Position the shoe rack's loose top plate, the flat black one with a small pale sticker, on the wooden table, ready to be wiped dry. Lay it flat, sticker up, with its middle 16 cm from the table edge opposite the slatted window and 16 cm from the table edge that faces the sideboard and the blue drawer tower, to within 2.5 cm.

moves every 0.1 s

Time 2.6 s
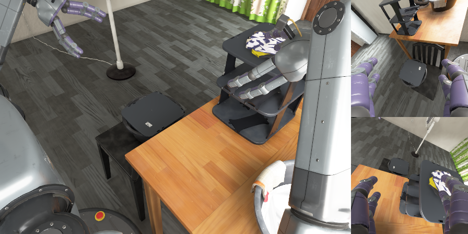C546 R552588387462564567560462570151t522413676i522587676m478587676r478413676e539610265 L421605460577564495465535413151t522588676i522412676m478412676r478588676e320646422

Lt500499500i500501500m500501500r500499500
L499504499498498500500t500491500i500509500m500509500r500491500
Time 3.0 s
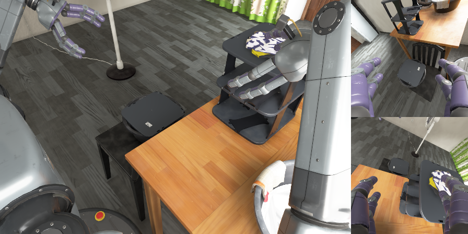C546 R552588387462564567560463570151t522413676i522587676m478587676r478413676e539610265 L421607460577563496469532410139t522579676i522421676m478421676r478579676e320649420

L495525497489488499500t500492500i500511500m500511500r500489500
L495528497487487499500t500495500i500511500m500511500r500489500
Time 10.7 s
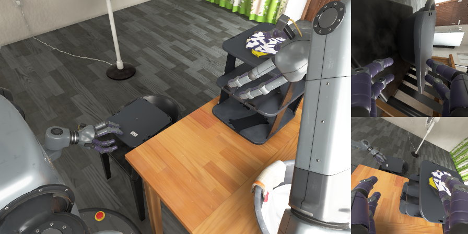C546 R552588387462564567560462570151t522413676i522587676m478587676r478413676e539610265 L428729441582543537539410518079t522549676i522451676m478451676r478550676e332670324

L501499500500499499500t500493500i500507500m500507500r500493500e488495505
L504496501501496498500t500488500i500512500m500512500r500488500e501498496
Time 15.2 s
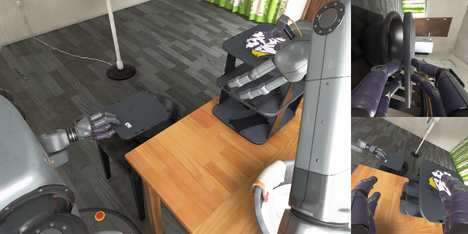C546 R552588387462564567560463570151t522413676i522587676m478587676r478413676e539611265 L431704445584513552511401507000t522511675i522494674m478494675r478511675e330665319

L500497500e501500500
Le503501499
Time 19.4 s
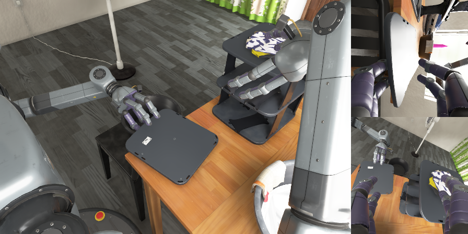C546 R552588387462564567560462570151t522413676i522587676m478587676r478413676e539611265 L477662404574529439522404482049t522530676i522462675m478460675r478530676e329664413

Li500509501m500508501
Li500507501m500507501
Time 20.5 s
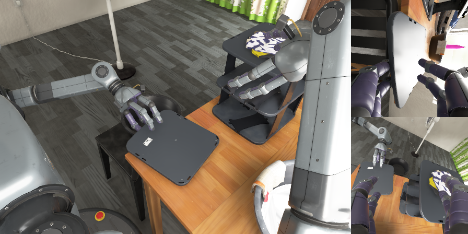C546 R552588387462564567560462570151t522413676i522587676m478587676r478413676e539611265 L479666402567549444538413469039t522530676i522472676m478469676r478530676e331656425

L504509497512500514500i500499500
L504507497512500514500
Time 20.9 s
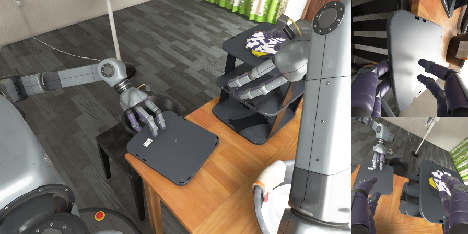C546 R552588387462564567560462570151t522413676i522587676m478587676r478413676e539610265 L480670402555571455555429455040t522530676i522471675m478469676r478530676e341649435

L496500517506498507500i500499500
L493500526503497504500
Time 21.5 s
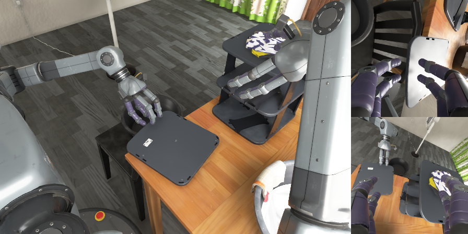C546 R552588387462564567560462570151t522413676i522587676m478587676r478413676e539611265 L476667416553576463562435456041t522530676i522470676m478469676r478530676e338642438

L505488496
L511493488
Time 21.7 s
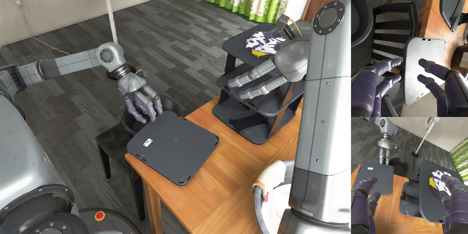C546 R552588387462564567560462570151t522413676i522587676m478587676r478413676e539611265 L477665416553576463562435456041t522530676i522470676m478469676r478530676e340642439

L515498483
L519500478
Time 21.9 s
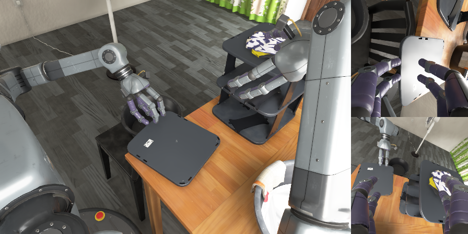C546 R552588387462564567560462570151t522413676i522587676m478587676r478413676e539611265 L480664412552577463562436456041t522530676i522470676m478469676r478530676e344645440

L521500474
L522499473
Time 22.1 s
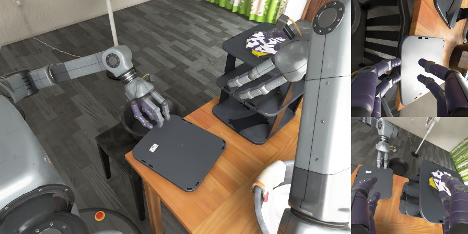C546 R552588387462564567560462570151t522413676i522587676m478587676r478413676e539611265 L485664406552577463562436456041t522530676i522470676m478469676r478530676e351649440

L521499475m500501500
L516500481
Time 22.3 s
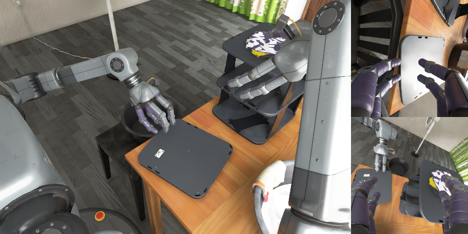C546 R552588387462564567560463570151t522413676i522587676m478587676r478413676e539610265 L490664401552577463562436455041t522530676i522470676m478469676r478530676e357651440

L510500488
L505500494
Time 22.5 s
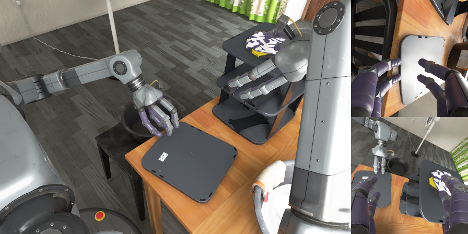C546 R552588387462564567560463570151t522413676i522587676m478587676r478413676e539610265 L492664398552577463562436455041t522530676i522470676m478469676r478530676e361653440

Le503504498
hold
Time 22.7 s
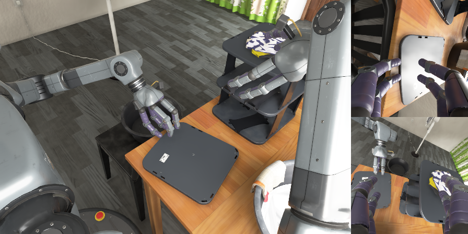C546 R552588387462564567560462570151t522413676i522587676m478587676r478413676e539611265 L493664397552577463562436456041t522530676i522470676m478469676r478530676e362654440

hold
L494491504
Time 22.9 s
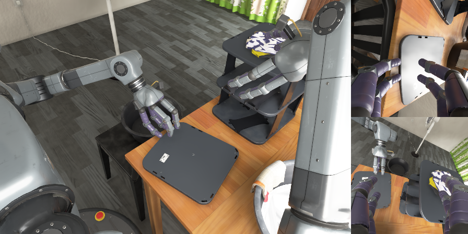C546 R552588387462564567560462570151t522413676i522587676m478587676r478413676e539611265 L493664397552577463562436456041t522530676i522470676m478469676r478530676e362654440

L487482509t500505500i500495500m500496500r500505500
L479474515t500513500i500487500m500487500r500513500
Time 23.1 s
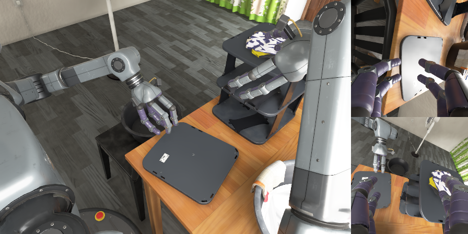C546 R552588387462564567560463570151t522413676i522587676m478587676r478413676e539611265 L491661399553576463562436456041t522530676i522470676m478469676r478530676e359652441

L472470520t500521500i500479500m500479500r500521500
L469469522t500524500i500475500m500475500r500525500
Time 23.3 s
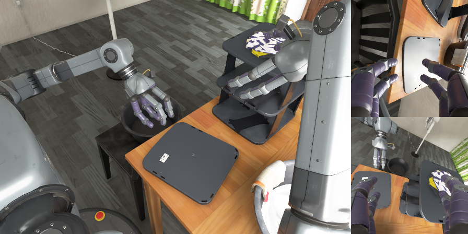C546 R552588387462564567560462570151t522413676i522587676m478587676r478413676e539611265 L484654404553576463562435456066t522543676i522458676m478458676r478542676e353647442

L468471522t500522500i500477500m500477500r500523500
L471475520500500501500t500513500e473481499
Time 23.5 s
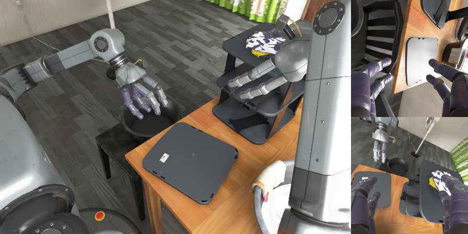C546 R552588387462564567560462570151t522413676i522587676m478587676r478413676e539611265 L479649407553576463562435456090t522555676i522446676m478446676r478554676e346642442

L476480517
L486489510
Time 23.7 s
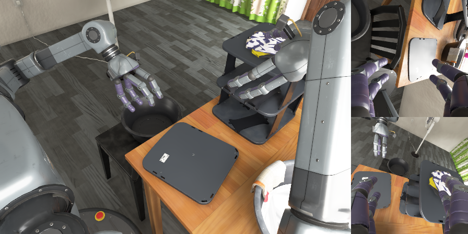C546 R552588387462564567560462570151t522413676i522587676m478587676r478413676e539611265 L471642412553577463563436456109t522564676i522436676m478436676r478564676e341638442

hold
hold
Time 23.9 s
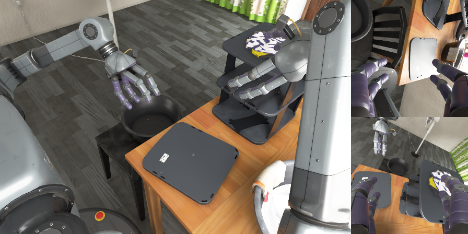C546 R552588387462564567560462570151t522413676i522587676m478587676r478413676e539611265 L470642413553577463563436456109t522564676i522436676m478436676r478564676e340637441

hold
hold
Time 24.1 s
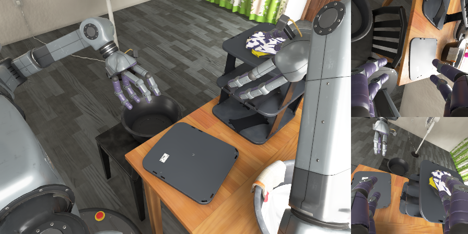C546 R552588387462564567560463570151t522413676i522587676m478587676r478413676e539611265 L470642413552577463563436456109t522564676i522436676m478436676r478564676e340637441

hold
hold
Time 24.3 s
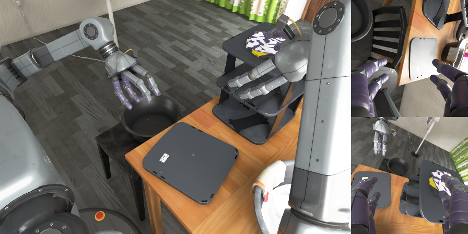C546 R552588387462564567560462570151t522413676i522587676m478587676r478413676e539611265 L470642413552577463563436456109t522564676i522436676m478436676r478564676e340637441

hold
hold
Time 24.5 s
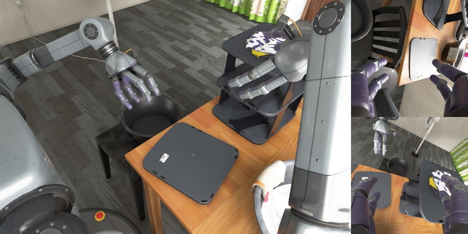C546 R552588387462564567560462570151t522413676i522587676m478587676r478413676e539611265 L470642413552577463563436456109t522564676i522436676m478436676r478564676e340637441

hold
hold
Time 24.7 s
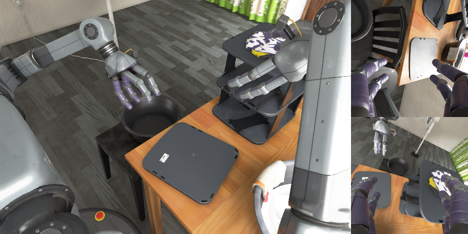C546 R552588387462564567560462570151t522413676i522587676m478587676r478413676e539611265 L470642413552577463563436456109t522564676i522436676m478436676r478564676e340637441

done
